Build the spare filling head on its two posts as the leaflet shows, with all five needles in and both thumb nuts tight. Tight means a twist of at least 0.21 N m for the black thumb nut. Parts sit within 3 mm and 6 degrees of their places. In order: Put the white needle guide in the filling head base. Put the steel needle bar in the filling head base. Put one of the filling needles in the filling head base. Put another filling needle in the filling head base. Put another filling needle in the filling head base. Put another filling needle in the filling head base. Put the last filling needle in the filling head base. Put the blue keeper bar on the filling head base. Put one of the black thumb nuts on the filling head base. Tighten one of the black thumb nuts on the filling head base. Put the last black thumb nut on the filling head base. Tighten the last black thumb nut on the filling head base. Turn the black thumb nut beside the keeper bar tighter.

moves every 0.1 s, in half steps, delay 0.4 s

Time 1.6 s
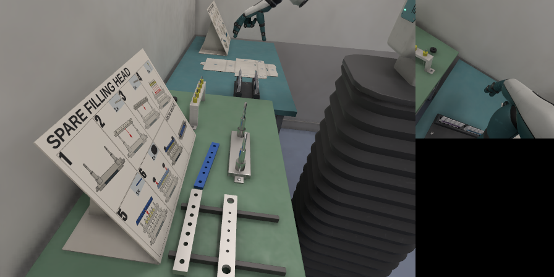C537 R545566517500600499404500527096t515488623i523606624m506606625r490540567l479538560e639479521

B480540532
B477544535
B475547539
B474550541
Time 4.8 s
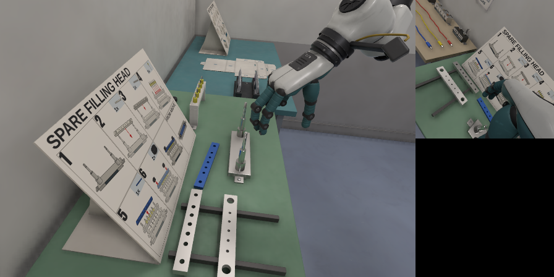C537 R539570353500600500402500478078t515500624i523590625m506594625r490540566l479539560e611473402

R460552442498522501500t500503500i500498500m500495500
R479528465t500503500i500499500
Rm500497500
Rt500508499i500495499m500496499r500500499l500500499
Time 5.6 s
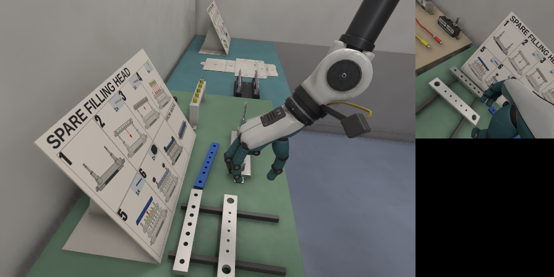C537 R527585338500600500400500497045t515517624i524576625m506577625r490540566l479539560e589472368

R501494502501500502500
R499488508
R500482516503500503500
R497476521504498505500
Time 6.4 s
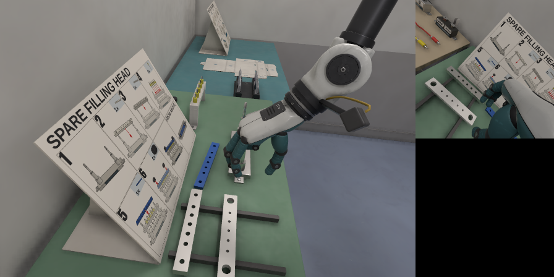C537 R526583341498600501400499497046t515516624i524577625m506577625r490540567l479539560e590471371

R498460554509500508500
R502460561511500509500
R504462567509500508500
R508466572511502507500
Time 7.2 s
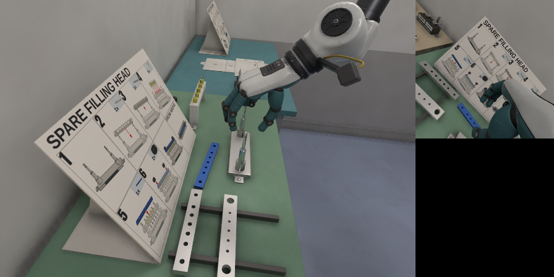C537 R524569363489599511401489495046t515516624i524577625m506577625r490540567l479539560e604471394

R531494562510504499500
R532496554509504498500
R531498547507504496500
R529498541505504496500
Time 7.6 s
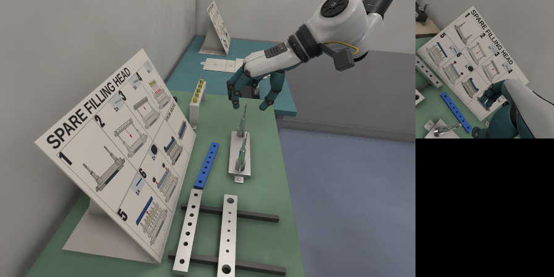C537 R527566377487597519401487497046t515516624i524577625m506577625r490540567l479539560e615479407

R524498532502504496500
R521498525499504496500
R517500514499504496500
R513500503496504495500
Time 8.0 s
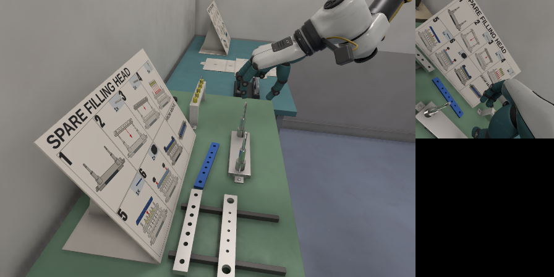C537 R533566388489596524401489499046t515516624i524577625m506577625r490540567l479539560e628493417

R508500494493502495500e519590492
R504500483491498495500e513606484
R504504471489496493500e505606472
R500500463489494493500
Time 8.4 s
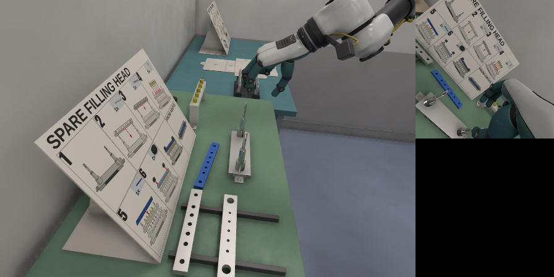C537 R537567392493597522400492502046t515516624i524577625m506577625r490540567l479539560e635510420

R498500454488490495500
R496498449488488495500
R496496446491486495500
R495494444491486495500
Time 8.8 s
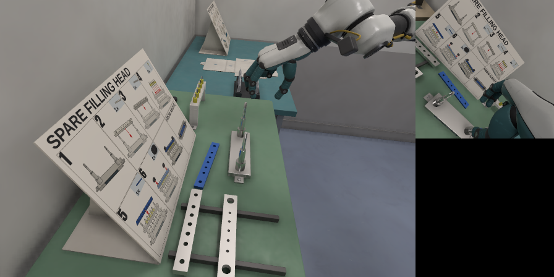C537 R538568387496599515400496500046t515516624i524577625m506577625r490540567l479539560e637530415

R495492447492484496500
R496490449490486498500
R496488451492486499500
R497488459494488499500
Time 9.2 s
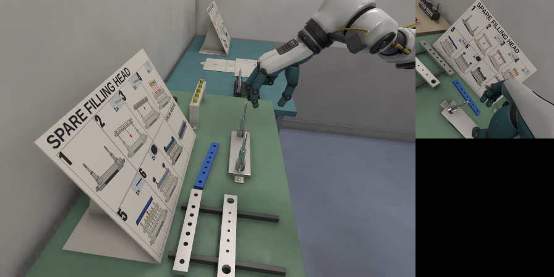C537 R537567377499600507400500491046t515516624i524577625m506577625r490540567l479539560e632544407

R497490466496488498500
R498490473497492500500
R499492480497494500500
R500494487
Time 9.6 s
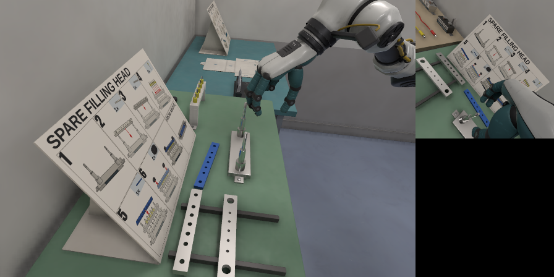C537 R536566367500600502402500481046t515516624i524577625m506577625r490540567l479539560e628551399

hold
hold
hold
hold
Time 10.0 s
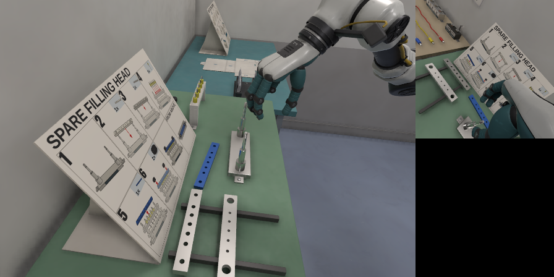C537 R536565363500600500403500477046t515516624i524577625m506577625r490540567l479539560e626553396

hold
R502494496
R503494495
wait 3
R493508485500504500500
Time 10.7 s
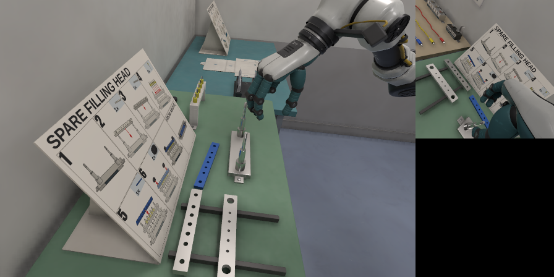C537 R536565363500600500403500477046t515516624i524577625m506577625r490540567l479539560e626553396

R486522470500508500500
R475542448500514500500
R466554434501518502500
R460566421500520500500
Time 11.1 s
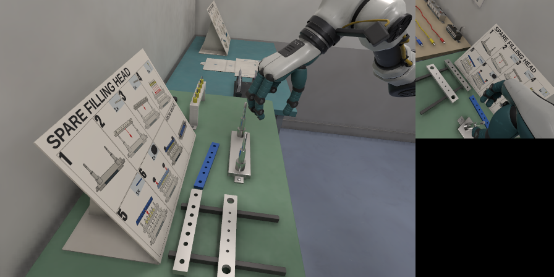C537 R536565363500600500403500478046t515516624i524577625m506577625r490540567l479539560e625554394

R458570415502522499500
R457572414503524500500
R457572414501524502500
R462570420501522502500
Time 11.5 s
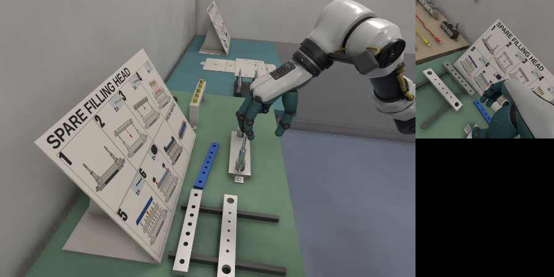C537 R529576351500600499401500489046t515516624i524577625m506577625r490540567l479539560e621568367

R465566427501520502500
R476556450501514502500
R488544473501508502500
R498526494
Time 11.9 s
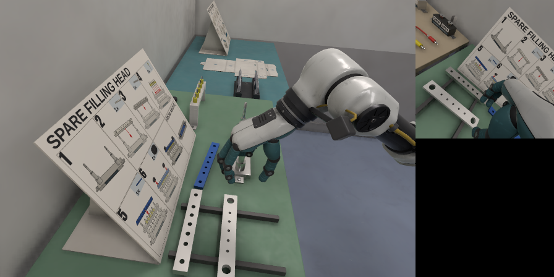C537 R521590334501600499400501505046t515516624i524577625m506577625r490540567l479539560e619571340

hold
R502498499
hold
hold
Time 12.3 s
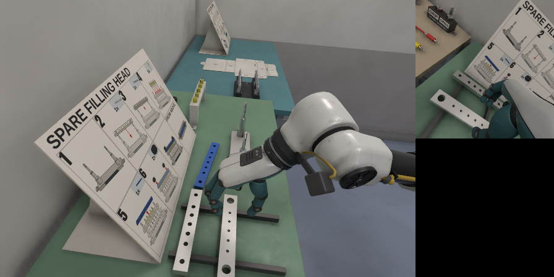C537 R517600327501600500401501511046t515516624i524577625m506577625r490540567l479539560e618571333

R499512496
R498530494501502502500
R496546493
R498552491
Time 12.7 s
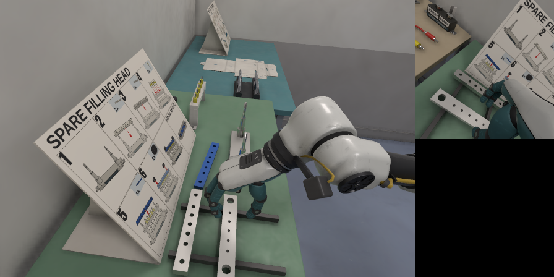C537 R517600327501600500401501511046t515516624i524577625m506577625r490540567l479539560e619571333

R498546494
R500534497
R502518499
hold
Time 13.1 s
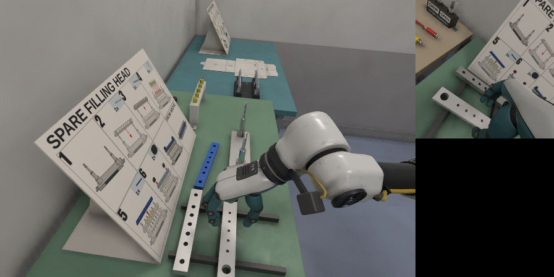C537 R516609326500600500401500512046t515516624i524577625m506577625r490540567l479539560e619571332

hold
hold
hold
Rt500505500i500495500m500495500
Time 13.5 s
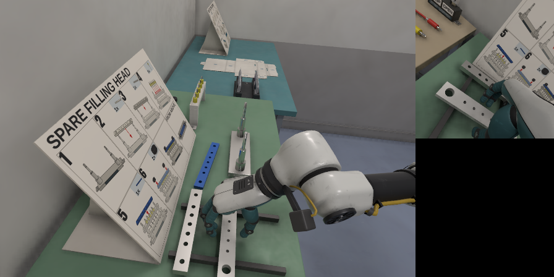C537 R516614326500600500401500512046t515516624i524577625m506577625r490540567l479539560e620571332

hold
Rt500505500i500495500m500495500
Rt500505500i500495500m500495500
Rt500504500i500495500m500495500
Rt500504500i500495500m500495500
Rt500505500i500495500m500495500
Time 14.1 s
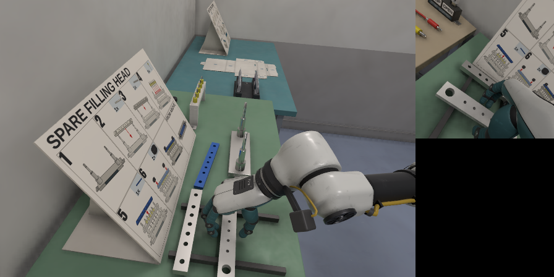C537 R516614326500600500401500512038t515520625i524573625m506573625r490540567l479539560e620571332

Rt500500499i500495500m500499500
Rt500503499i500499500m500498499r500500499l500500499
Rt500508498i499498499m500497498r500500498l500500498
Rt501514497i499497498m500495498r500500497l501500497
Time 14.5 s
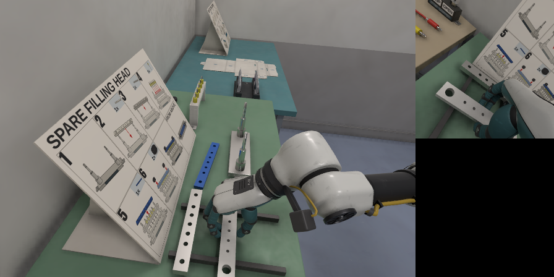C537 R516614326500600500401500512028t515524625i524567625m506567626r490540567l479539560e620571332

Ri499496498r500500497
R502492499i499495499r500500497l501501497
R502476499t501511498m500494498r500500497
R502454499r500500497l501500498
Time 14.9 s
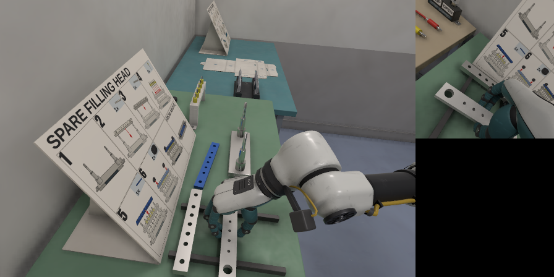C537 R516614326500600500401500512027t515525624i524566625m506566625r490540565l478539559e620571332

R504430502r500500497l500500498
R505414506
R507406520r500501497l500500498
R510406534
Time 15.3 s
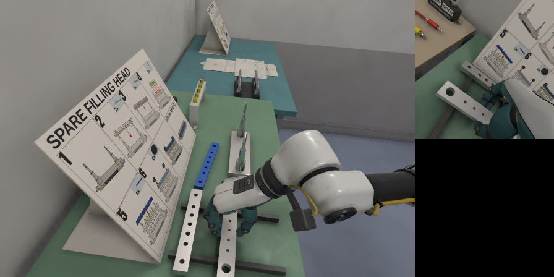C537 R516612326500600500401500512026t515526624i523567625m506567625r490540561l479540555e619571332

R514412554l500501498
R516424572r499501498
R522442591500500500500
R525456604
